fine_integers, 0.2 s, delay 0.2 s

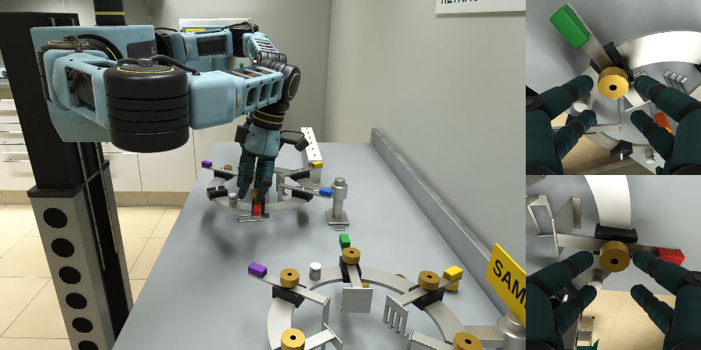R 363 -181 136, -24 -4 -97, 14 -99 0, 33, tips 19 -25 131, 19 25 131, -19 25 131, -19 -25 131. L 372 27 134, -13 -19 -97, 81 -58 0, 35, tips 19 26 131, 19 -25 131, -19 -25 131, -19 25 131. Base. Camera 408 -861 452, -3 92 -39, 100 3 0
36309,-18092,13584,30924,2222,-3789,3335,1867,-2483,13091,1857,2471,13061,-1857,2478,13120,-1857,-2452,13075,37195,2694,13413,26804,13755,-3162,3475,1907,2567,13064,1857,-2528,13102,-1857,-2469,13083,-1857,2510,13094,0,0,0

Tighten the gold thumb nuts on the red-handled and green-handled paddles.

37087,-19302,13600,25856,15173,-3179,3343,1867,-2478,13095,1857,2480,13055,-1857,2473,13125,-1857,-2482,13082,38902,2557,13510,15379,24915,-1914,3438,1908,2556,13061,1857,-2494,13095,-1857,-2497,13089,-1857,2512,13088,9,-5,2
